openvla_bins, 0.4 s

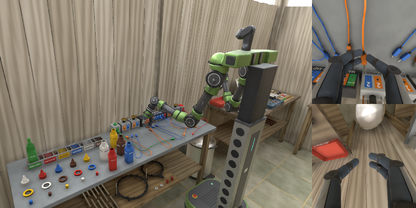R 671 -155 2152, -23 67 70, -89 16 -44, 23, tips 0 -21 146, 12 19 147, -12 19 147. L -76 192 1725, -6 88 47, -80 24 -55, 7, tips 0 12 144, 12 -11 146, -12 -12 146. Base. Camera 902, 5 -92 -38

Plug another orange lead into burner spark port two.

128 128 128 128 128 128 46 128 128 128 128 128 128 128 128 128 81 132 128 137 148 126 0 128 127 127 128 129 128 128 128 128 128 128 128
